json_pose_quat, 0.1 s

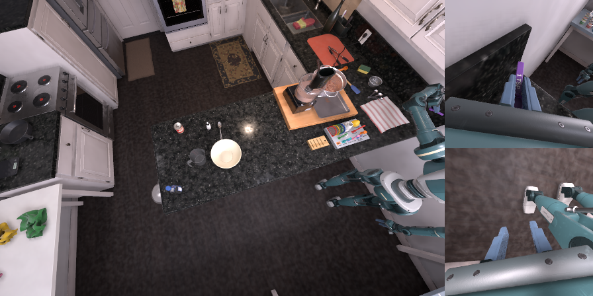R 3 -334 478, -8 26 -96, -21 94 28, 40. L 560 371 1089, 28 -77 -57, -94 -35 1, 13. Base. Camera -1224 525 2173, 11 31 -94, 89 -45 -4
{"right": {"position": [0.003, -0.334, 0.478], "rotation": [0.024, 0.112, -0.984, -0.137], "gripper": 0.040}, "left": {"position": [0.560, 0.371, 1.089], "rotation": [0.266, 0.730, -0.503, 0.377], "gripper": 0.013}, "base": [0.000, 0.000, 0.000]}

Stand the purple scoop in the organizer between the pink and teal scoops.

{"right": {"rotation": [0.023, 0.112, -0.984, -0.137]}, "left": {"gripper": 0.008}, "base": [-0.009, 0.002, 0.000]}
